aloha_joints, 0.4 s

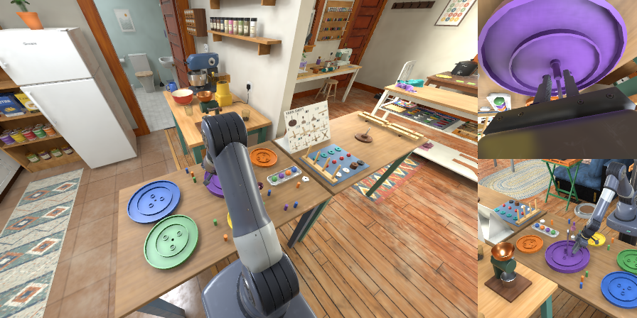R joints 4 49 89 -47 30 86, 585 -118 70, 30 -39 -87, 79 62 0, 26. Torso joints 516. Base. Head -30 42. Camera 14 112 749, 64 -37 -67, -49 -87 0
[0.071, 0.853, 1.552, -0.817, 0.524, 1.508, 0.24, 0.516, 0.000, 0.000, 0.000, -0.516, 0.734]

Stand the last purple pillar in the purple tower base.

[0.081, 0.751, 1.711, -0.869, 0.531, 1.654, 0.27, 0.516, 0.000, 0.000, 0.000, -0.516, 0.735]
